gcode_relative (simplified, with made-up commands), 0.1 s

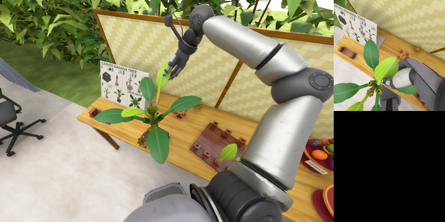R 507 -133 479, -18 76 -62, 55 -45 -71, 4, tips 12 31 105, 17 47 106, 3 47 105, -10 45 102. Base. Camera 124 -23 744, 59 -18 -79, -29 -96 0

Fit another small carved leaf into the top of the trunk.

G91 G1 X-0.4 Y-0.3 Z0.1 A0.0 B0.0 C0.0 S0.0
